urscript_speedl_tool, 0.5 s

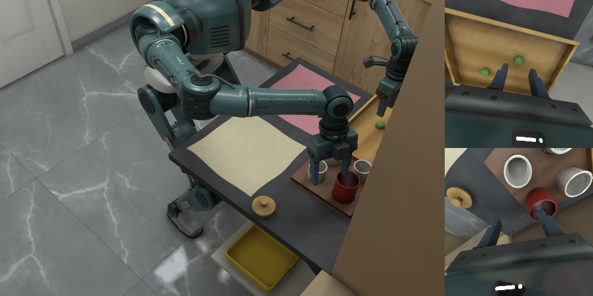R 267 892 721, 6 98 -21, 93 2 38, 76. L 478 918 993, 0 100 0, 69 0 72, 44. Base. Camera 1001, 0 74 67, 100 0 0

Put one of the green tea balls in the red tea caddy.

speedl(in_tool([0.052, -0.214, -0.002, -0.04, 0.30, -0.24]), a=5) # right
rq_move(79) # right
speedl(in_tool([0.000, 0.000, 0.008, 0.00, 0.00, 0.00]), a=5) # left
rq_move(154) # left
set_base([0.000, 0.000, 0.000])
